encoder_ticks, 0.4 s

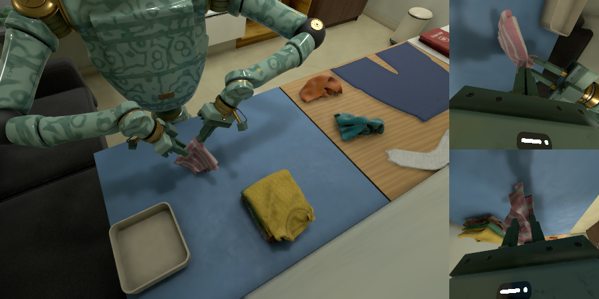R joints 66 34 -86 118 82 -67 7, 371 -2 142, 7 53 -85, -99 -3 -10, 23. L joints 75 50 -94 125 86 -51 -83, 369 63 170, 9 -62 -78, 12 -77 62, 2. Torso joints 382. Base. Camera 795 -32 746, -52 22 -83, 36 93 2
2805,2440,1066,3385,2981,1283,2131,23,2902,2616,981,3472,3025,1467,1107,2,382,0,0,2048

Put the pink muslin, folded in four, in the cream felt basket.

2752,2454,1070,3457,2797,1274,2250,32,2902,2617,981,3472,3026,1468,1107,0,382,0,0,2048
